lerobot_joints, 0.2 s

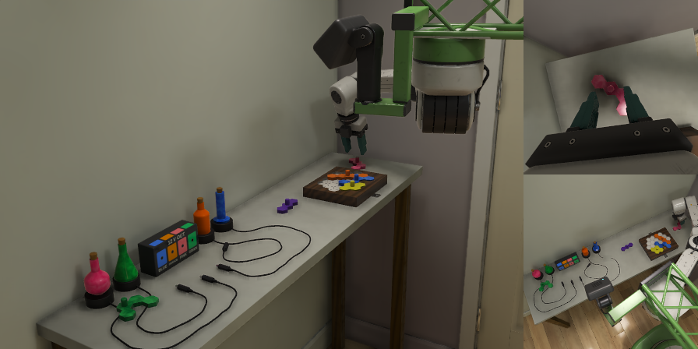R joints 79 87 -101 45 -104 72 71, 696 -601 862, -7 -36 -93, -98 19 0, 46. Torso joints 370. Base. Camera 142 1310 1484, 40 -85 -34, -91 -42 -4
{"j1.pos": 79.2, "j2.pos": 87.3, "j3.pos": -101.2, "j4.pos": 44.6, "j5.pos": -104.5, "j6.pos": 72.5, "j7.pos": 71.3, "grip.pos": 49, "t1.pos": 369.5, "forward.pos": 0.0, "left.pos": 0.0, "turn_left.pos": 0.0}

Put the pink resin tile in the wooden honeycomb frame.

{"j1.pos": 78.3, "j2.pos": 86.1, "j3.pos": -101.1, "j4.pos": 41.5, "j5.pos": -104.5, "j6.pos": 71.3, "j7.pos": 69.5, "grip.pos": 30, "t1.pos": 369.5, "forward.pos": 0.2, "left.pos": 0.1, "turn_left.pos": 0.0}
